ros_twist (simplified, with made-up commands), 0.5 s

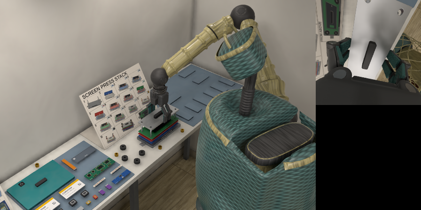R 579 36 112, 0 0 -100, -95 -31 0, 92. Base. Camera -717 855 1306, 68 -43 -59, -52 -85 1

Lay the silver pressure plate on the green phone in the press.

twist: {linear: {x: 0.000, y: 0.000, z: -0.017}, angular: {x: 0.00, y: 0.00, z: 0.00}}
gripper: {position: 0.080}
cmd_vel: {linear: {x: 0.000, y: 0.000}, angular: {z: 0.000}}
